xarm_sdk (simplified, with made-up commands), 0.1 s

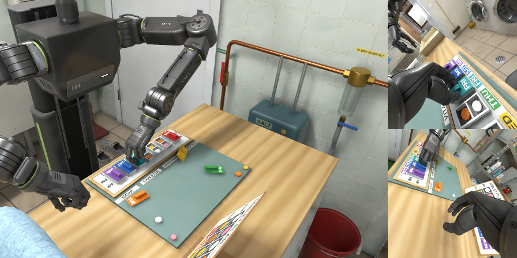R 464 -344 128, 1 0 -100, 50 86 1, 23, tips 12 21 104, 19 57 105, 5 58 106, -9 34 55, -18 33 50. L 381 -57 45, 0 -2 -100, 3 100 -2, 14, tips 12 -26 103, 20 -52 105, 5 -53 105, -9 -34 53, -18 -33 48. Base. Camera 967 -589 699, -47 68 -57, 80 60 5
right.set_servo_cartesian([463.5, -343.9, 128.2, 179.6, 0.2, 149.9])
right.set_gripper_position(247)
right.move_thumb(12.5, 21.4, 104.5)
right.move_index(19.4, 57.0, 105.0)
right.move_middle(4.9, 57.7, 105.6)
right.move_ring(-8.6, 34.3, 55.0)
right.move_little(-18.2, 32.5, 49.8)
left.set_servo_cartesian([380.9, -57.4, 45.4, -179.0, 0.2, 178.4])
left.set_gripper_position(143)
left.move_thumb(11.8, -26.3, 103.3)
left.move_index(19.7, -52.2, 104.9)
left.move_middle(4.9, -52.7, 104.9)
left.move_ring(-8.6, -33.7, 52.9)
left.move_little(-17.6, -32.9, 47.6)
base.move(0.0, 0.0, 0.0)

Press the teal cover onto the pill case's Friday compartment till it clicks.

right.set_servo_cartesian([465.4, -344.3, 127.9, 179.6, 0.2, 149.9])
right.set_gripper_position(251)
right.move_thumb(12.6, 21.4, 104.5)
right.move_middle(4.9, 57.5, 105.6)
right.move_ring(-8.6, 34.3, 55.1)
right.move_little(-17.4, 32.6, 49.2)
left.set_servo_cartesian([381.5, -55.7, 43.7, -179.1, -0.1, 178.4])
left.set_gripper_position(0)
left.move_thumb(13.8, -41.3, 99.3)
left.move_index(19.1, -44.9, 102.9)
left.move_middle(4.9, -46.4, 102.0)
left.move_ring(-8.6, -34.2, 51.6)
left.move_little(-17.6, -32.9, 45.6)
base.move(-0.1, 0.0, 0.0)
